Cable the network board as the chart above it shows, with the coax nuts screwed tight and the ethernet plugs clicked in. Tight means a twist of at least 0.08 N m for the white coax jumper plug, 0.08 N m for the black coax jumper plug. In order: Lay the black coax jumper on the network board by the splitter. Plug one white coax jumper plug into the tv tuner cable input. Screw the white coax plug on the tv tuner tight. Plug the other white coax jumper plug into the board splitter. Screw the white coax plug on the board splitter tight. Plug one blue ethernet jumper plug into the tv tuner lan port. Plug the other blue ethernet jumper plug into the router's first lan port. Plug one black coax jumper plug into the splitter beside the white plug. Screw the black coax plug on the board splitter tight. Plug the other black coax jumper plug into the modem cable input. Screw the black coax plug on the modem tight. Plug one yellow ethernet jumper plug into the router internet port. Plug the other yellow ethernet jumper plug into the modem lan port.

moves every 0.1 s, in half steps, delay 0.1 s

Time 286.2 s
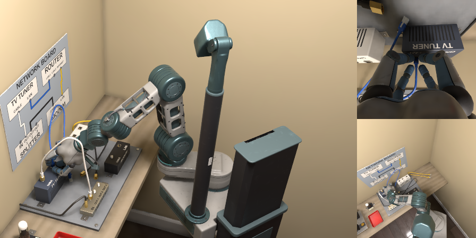C537 R411799567436574520428452450025t500479657i521500657m500523657r477500657e507711575

R506494499m500498500r502500500
R510486498i500500499r502500499
R514480496t500504499i494500498m500494498r506500498
R519470493t500508497i489500495m500490495r511500495
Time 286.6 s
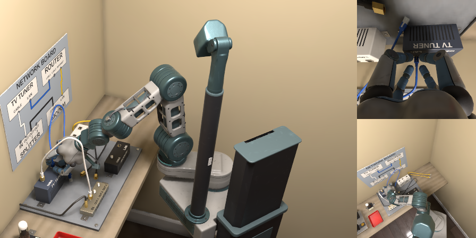C537 R412798567436574520428452450028t500476657i522500657m500523657r477500657e508711576

R523464491t500501500i498500499m500497499r502500499
R524464494i505500502m500504502r496500502
R519470495t500496502m500506503r494500503
R511482496
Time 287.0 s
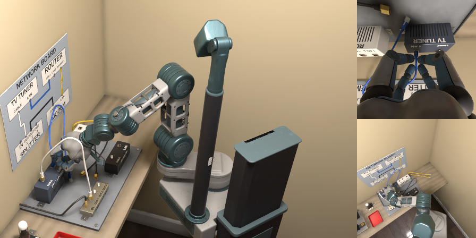C537 R417791566436574520428452450020t500479656i518500655m500518656r481500655e515710579

R504494498
hold
hold
hold
R503502503494500501500i499500500m500499500r501500500
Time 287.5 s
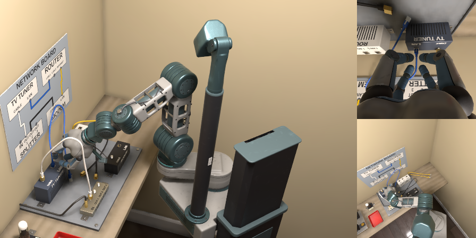C537 R418789565436574520428452450025t500478657i522500657m500522657r478500657e517710579

R506508505489502501500t500503499i494500498m500494498r506500498
R512518517479506503500t500499500i499500500m500499500r501500500
R515526528472510505500t500504499i494500498m500494498r505500498
R522532536463514503500t500500501i502500501m500502501r498500501
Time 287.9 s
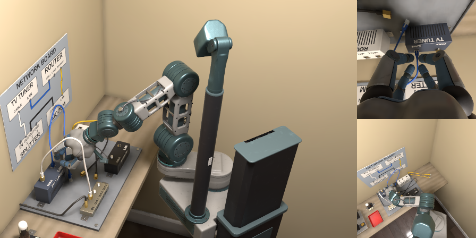C537 R419791567436575515428447455021t500479657i519500657m500519657r481500656e519710583

R525536536458514504500
R523536535458512504500
R522534534459512505500e516500550
R520532529465510505500e501498561
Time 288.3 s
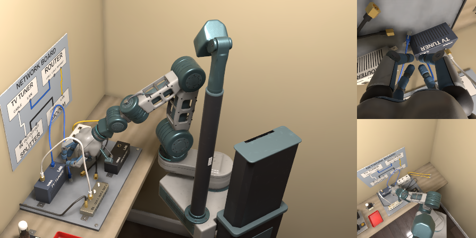C537 R423797573434575502427436477022t500479658i520500657m500520657r480500657e525711591

R518534528472508503500e491498558
R512530520480506502500e485498537
R501520508489504501500e483500517
R496510499e486500507
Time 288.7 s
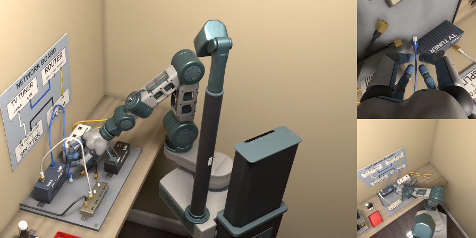C537 R427805579431572490428431499023t500479658i521500658m500521657r479500657e524711602

R497504500497500500500
hold
R500500500
hold
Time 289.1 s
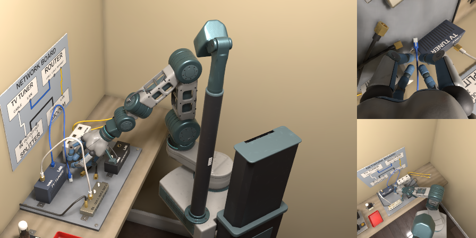C537 R427806579431571488428431502023t500479658i521500658m500521657r479500657e522711603

hold
hold
R495504493497502487500i499500500
R489510488492504475500e473502501
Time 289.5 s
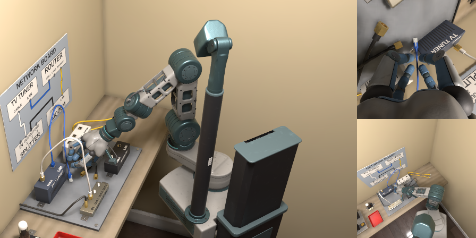C537 R427807579432572488427432502023t500479658i521500658m500521657r479500657e522711603

R489512485489504470500
R491512490490504471500
R488512493494502482500
R488516495
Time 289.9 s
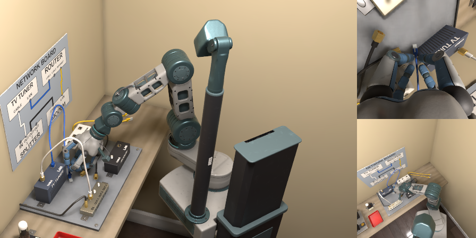C537 R425809576447584484415448509023t500479658i520500657m500521657r479500657e515711602

R492514501
R493510499500500500500
R494506501
R497502500m500500501
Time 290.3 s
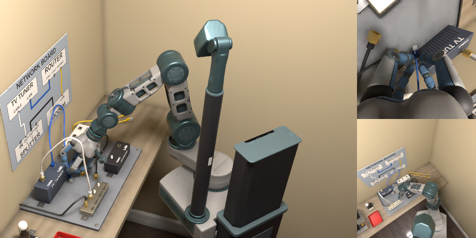C537 R423812576448584484414449509023t500479658i520500657m500521657r479500657e511712601

Rm500500501
R498500499
Rm500501500
hold
Rt500505500i496500500m500501500r507500500
Rm500493500r512500496
Rm500488495r513500495
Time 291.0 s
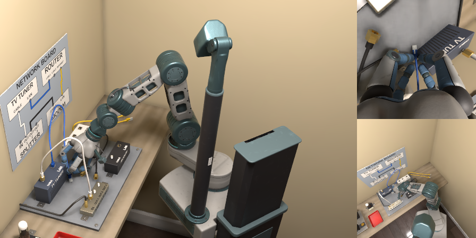C537 R422812576448584484414449509021t500480658i519500658m500519657r480500657e511712601

Rr513500494
Rm500490495r513500494
Rm500490496r513500494
Rm500490496
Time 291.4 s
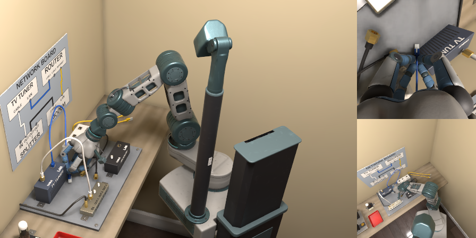C537 R422812576448584484414449509012t500484658i516500657m500515656r488500656e510712601

Rm500490495r513500493
Rm500489495
hold
hold
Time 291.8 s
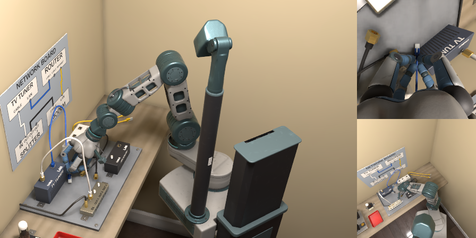C537 R422812576448584484414449509011t500484658i516500657m500514657r489500656e510712601

R503498500m500489495
R506492499
R508486499m500488495
R510480498
